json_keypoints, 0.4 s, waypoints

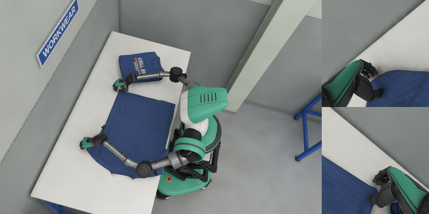R 670 -248 847, 0 0 -100, 100 -1 0, 36, tips 15 22 125, 21 72 126, 4 72 126, -12 73 122, -27 75 109. L 716 252 842, 0 0 -100, -100 -2 0, 44, tips 15 -17 124, 21 -76 126, 4 -76 126, -12 -77 121, -28 -79 109. Base. Camera 260 905 2623, 3 -53 -85, -96 -24 12
{"right": {"points": [670.4, -247.3, 967.3, 642.2, -247.4, 847.4, 697.7, -247.9, 847.2], "thumb": [15.3, 21.6, 124.5], "index": [20.8, 72.2, 125.8], "middle": [4.2, 72.1, 125.7], "ring": [-12.2, 73.4, 121.8], "little": [-27.5, 74.8, 109.4]}, "left": {"points": [716.5, 251.8, 961.9, 684.0, 251.5, 842.0, 748.0, 252.6, 841.8], "thumb": [15.2, -17.4, 124.1], "index": [20.9, -76.5, 125.6], "middle": [3.6, -76.4, 125.5], "ring": [-12.3, -77.2, 121.4], "little": [-27.9, -79.1, 109.1]}, "base": [0.0, 0.0, 0.000]}

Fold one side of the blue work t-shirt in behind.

{"right": {"points": [671.3, -249.4, 959.6, 643.0, -248.7, 839.7, 698.7, -248.7, 839.5], "thumb": [15.4, 21.3, 124.6], "index": [20.8, 72.4, 125.8], "middle": [4.2, 72.0, 125.7], "ring": [-12.2, 73.3, 121.8], "little": [-27.4, 74.6, 109.4]}, "left": {"points": [717.0, 251.8, 955.5, 684.6, 251.5, 835.6, 748.7, 252.6, 835.4], "thumb": [15.1, -17.6, 124.1], "index": [21.0, -76.3, 125.6], "middle": [3.6, -76.3, 125.6], "ring": [-12.3, -77.8, 121.3], "little": [-27.9, -79.0, 109.2]}, "base": [0.3, 0.0, 0.000]}
